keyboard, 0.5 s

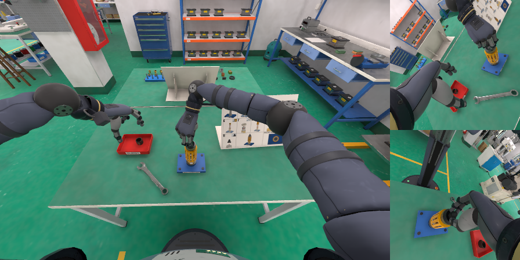R -20 483 368, 1 100 0, -44 0 -90, 12, tips 13 32 123, 24 59 125, 6 59 125, -9 40 59, -21 40 53. L -239 376 337, 0 100 0, -49 0 -87, 80, tips 15 1 125, 24 -94 126, 6 -94 125, -10 -41 67, -21 -39 60. Base. Head 0 48. Camera 685, 0 74 67, 100 0 0

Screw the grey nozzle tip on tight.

R> w1 e54 x12 thumb 0 2 -1 index 0 -1 0 middle 0 -2 0 ring -1 1 -1 little 0 1 -1
